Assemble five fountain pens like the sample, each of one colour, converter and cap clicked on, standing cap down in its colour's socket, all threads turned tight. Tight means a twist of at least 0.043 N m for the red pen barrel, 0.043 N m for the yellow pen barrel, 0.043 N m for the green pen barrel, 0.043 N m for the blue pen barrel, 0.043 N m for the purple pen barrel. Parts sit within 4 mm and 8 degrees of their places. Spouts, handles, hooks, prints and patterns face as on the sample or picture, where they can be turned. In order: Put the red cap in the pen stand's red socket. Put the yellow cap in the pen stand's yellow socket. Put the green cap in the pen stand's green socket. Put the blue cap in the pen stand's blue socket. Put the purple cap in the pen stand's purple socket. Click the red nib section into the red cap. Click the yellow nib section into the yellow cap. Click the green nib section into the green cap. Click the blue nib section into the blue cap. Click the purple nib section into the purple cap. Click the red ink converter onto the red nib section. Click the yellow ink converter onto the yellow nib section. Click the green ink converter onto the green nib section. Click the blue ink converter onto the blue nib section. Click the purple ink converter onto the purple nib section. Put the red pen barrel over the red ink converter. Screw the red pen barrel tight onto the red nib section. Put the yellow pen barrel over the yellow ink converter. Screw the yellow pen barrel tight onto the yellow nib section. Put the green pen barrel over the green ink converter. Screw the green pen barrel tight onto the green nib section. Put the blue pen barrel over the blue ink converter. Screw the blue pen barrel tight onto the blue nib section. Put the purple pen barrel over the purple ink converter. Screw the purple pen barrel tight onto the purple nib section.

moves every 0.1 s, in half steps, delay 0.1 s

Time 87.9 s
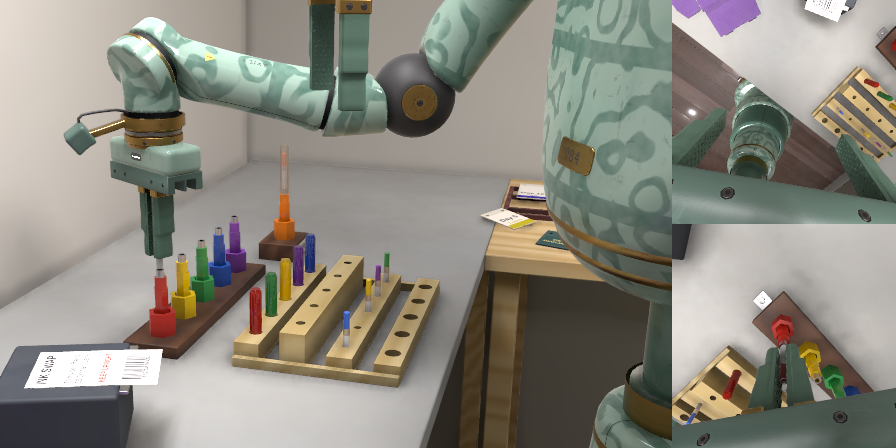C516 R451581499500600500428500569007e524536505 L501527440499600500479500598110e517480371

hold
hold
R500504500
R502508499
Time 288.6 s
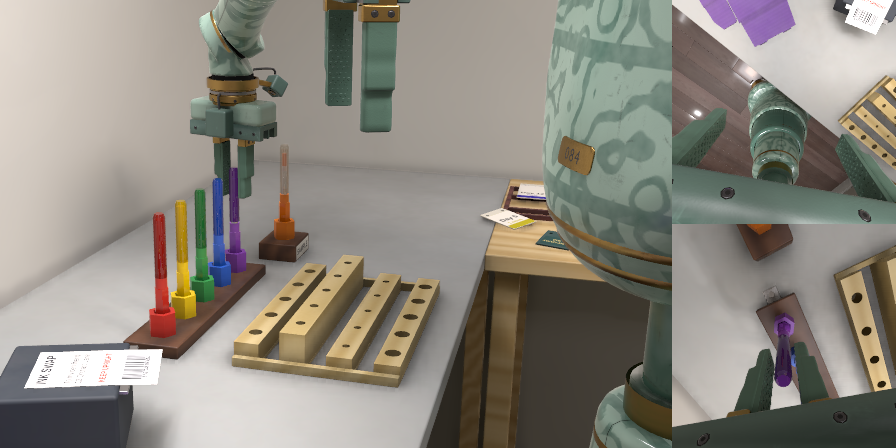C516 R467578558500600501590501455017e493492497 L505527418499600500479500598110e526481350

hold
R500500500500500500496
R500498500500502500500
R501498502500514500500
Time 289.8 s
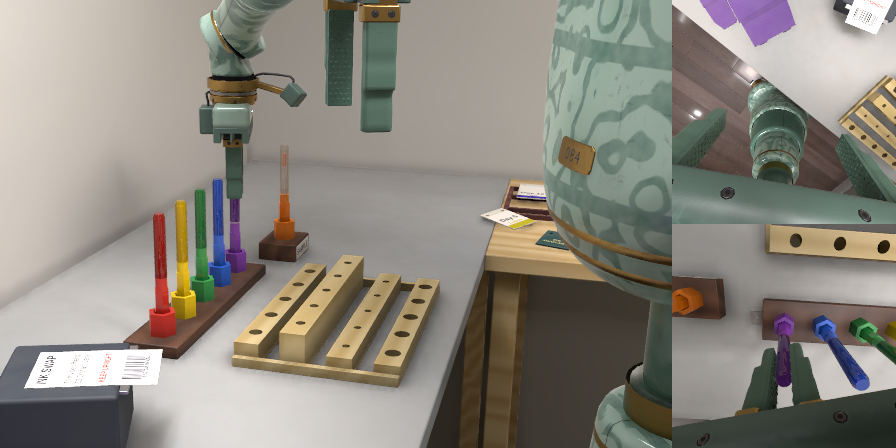C516 R467578558500600501484500401013e494496496 L505527418499600500479500598110e526481350

R500504500500610500500e503508501
R500506500500610500500
R500506500500610500500
R500506500501608502500
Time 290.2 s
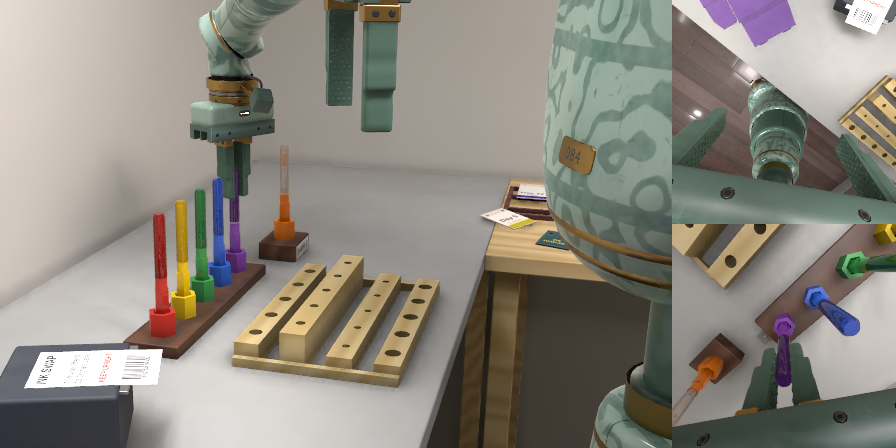C516 R467578558500600500417500444013e495497496 L505527418499600500479500598110e526481350

R500506500501608502500
R500506500500610500500
R501506502500610500500e503506501
R501506502500610500500
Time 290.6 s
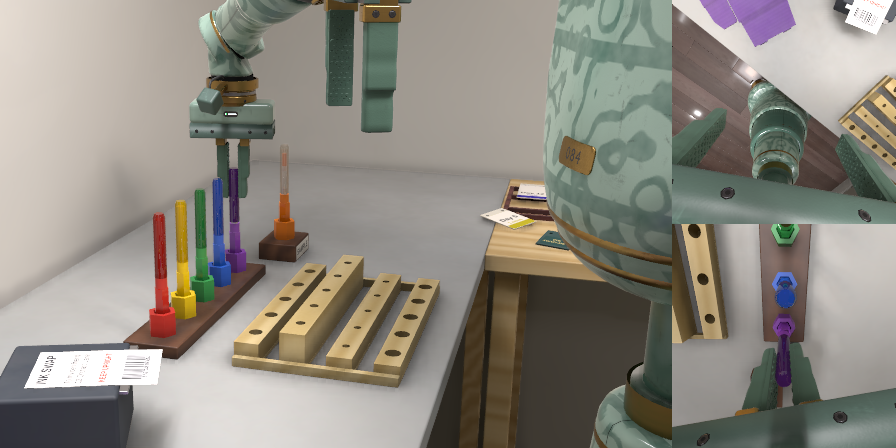C516 R467578558499600500402499521013e495499496 L505527418499600500479500598110e526481350

R501506502500610500500
R501506502502610499500
R501506502502610499500
R501506502500608500500
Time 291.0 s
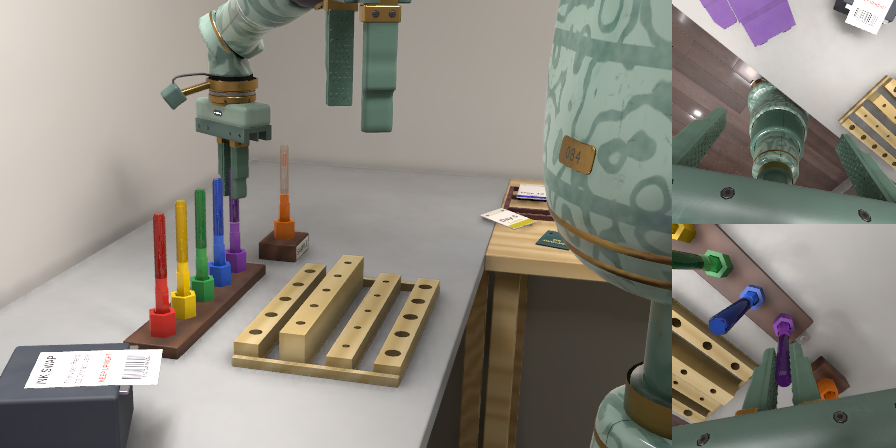C516 R466578558499600500440499580013e496500496 L505527418499600500479500598110e526481350

R501506502500608500500
R503506501502610499500e502504499
R503506501502610499500
R503506501500610500500
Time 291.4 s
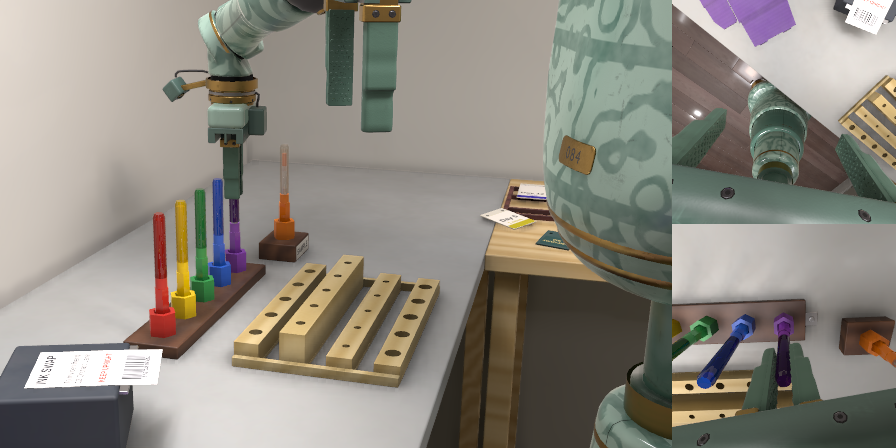C516 R466578558499600501516499599013e496502495 L505527418499600500479500598110e526481350

R503506501500610500500
R503506501500610500500
R503506501500606500500
R503506501500592500500
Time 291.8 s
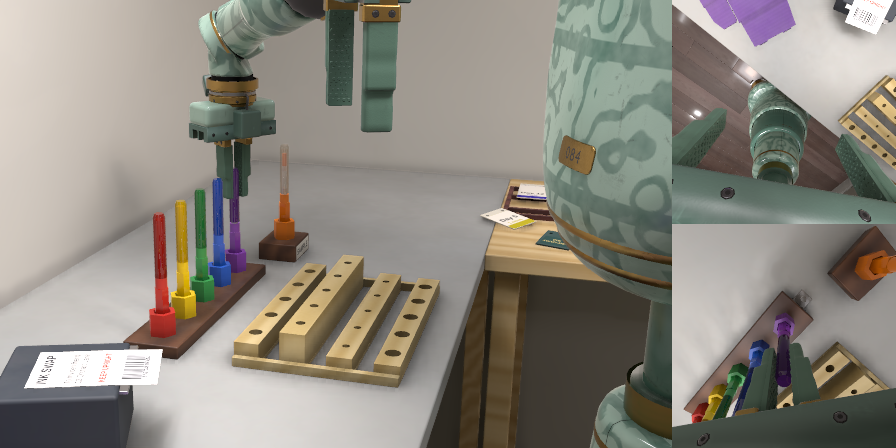C516 R467578558499600501588500548013e497503495 L505527418499600500479500598110e526481350

R502506499500574500500
R502506499500544500500
hold
hold
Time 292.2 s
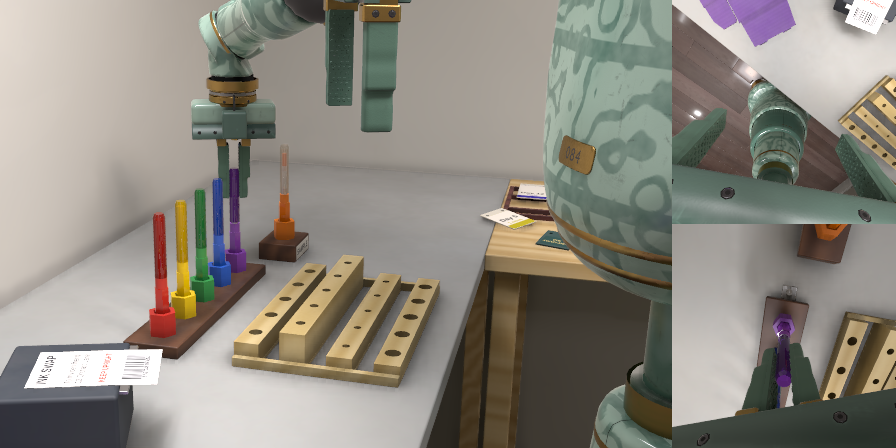C516 R467578558499600501599501515013e498504495 L505527418499600500479500598110e526481350

hold
R503506501499500498510
R503506501499500498509
R501504502
hold
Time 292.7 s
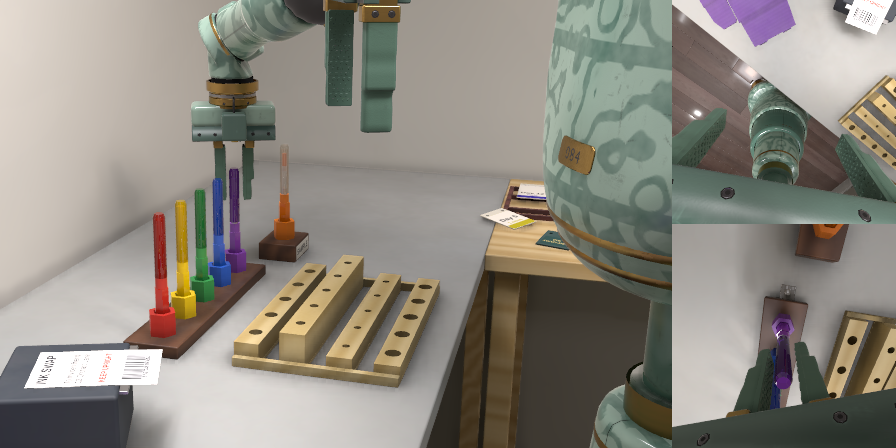C516 R467579558500600501599500514022e498505495 L505527418499600500479500598110e526481350

R500496500500490500500e496490500
R500492500500476500500
R500490500498450501500
R500494500500418500500
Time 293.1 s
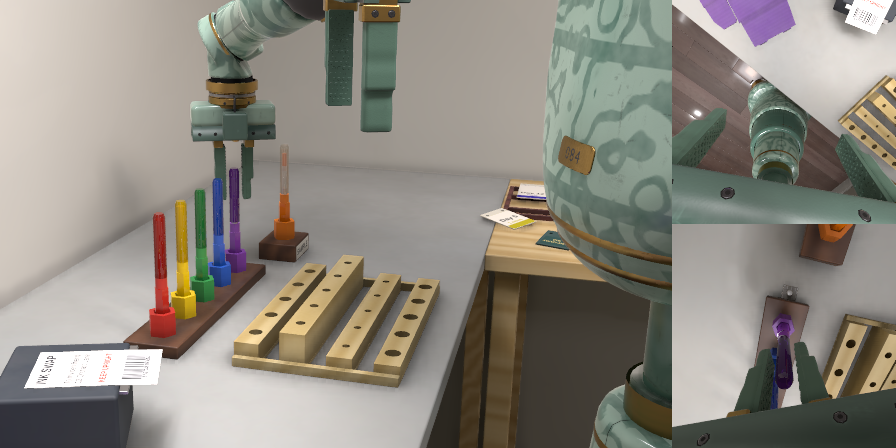C516 R467578558500600501596500527022e497503495 L505527418499600500479500598110e526481350

R500498500500398500500
R500500500500392500500
R500500500500392500500
R502498499500390500500e496490500
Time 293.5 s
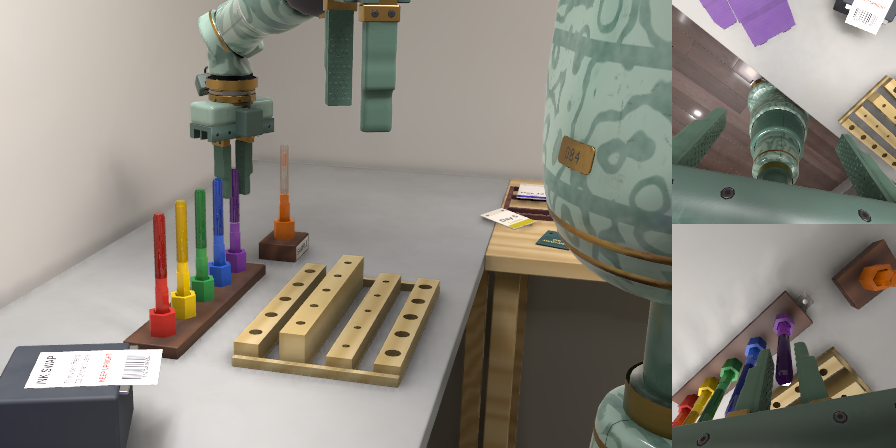C516 R467578558499600501553500585022e497502495 L505527418499600500479500598110e526481350

R502498499499390498500
R500498500499390498500
R502500499500392500500
R502500499500392500500
